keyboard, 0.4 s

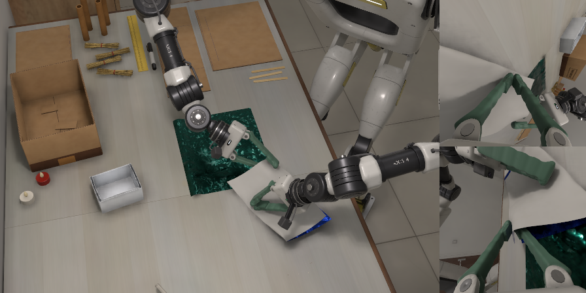R 114 1381 1149, 84 39 -38, -51 82 -28, 1. L 66 1405 1040, -62 71 35, -61 -71 35, 0. Camera 1422, -2 75 66, 100 3 0

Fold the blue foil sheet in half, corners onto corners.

R> a3 f2 s4 k14 q6 j7 x1
